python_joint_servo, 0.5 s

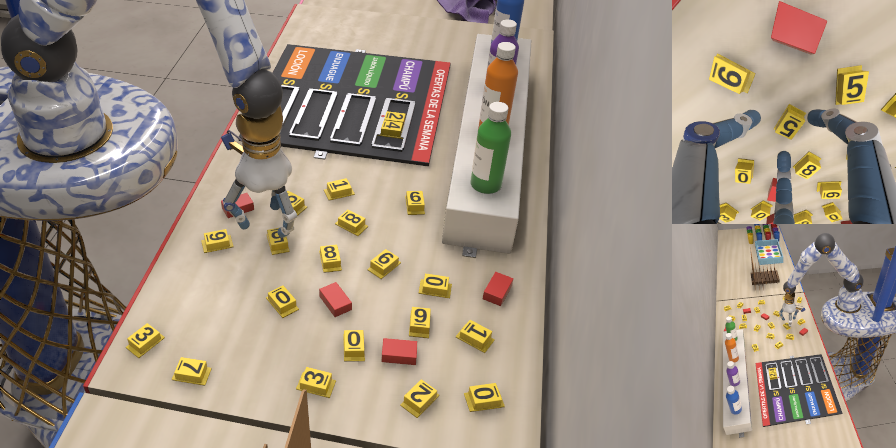R joints -13 33 -20 126 26 26 -55, 424 -27 58, -1 0 -100, 89 45 0, 61, tips 0 -39 147, 34 19 147, -33 19 147. Torso joints 585. Base. Camera 758 -944 945, -17 71 -68, 97 22 0
arm.servo_j([-0.235, 0.578, -0.357, 2.192, 0.462, 0.449, -0.963])
arm.gripper.move(0.061)
arm.move_thumb(0.000, -0.039, 0.147)
arm.move_index(0.034, 0.019, 0.147)
arm.move_middle(-0.033, 0.019, 0.147)
torso.move(0.585)
base.move(0.000, 0.000, 0.000)

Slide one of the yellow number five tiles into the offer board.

arm.servo_j([-0.165, 0.652, -0.302, 2.169, 0.495, 0.392, -1.014])
arm.move_thumb(0.000, -0.038, 0.147)
arm.move_index(0.033, 0.019, 0.147)
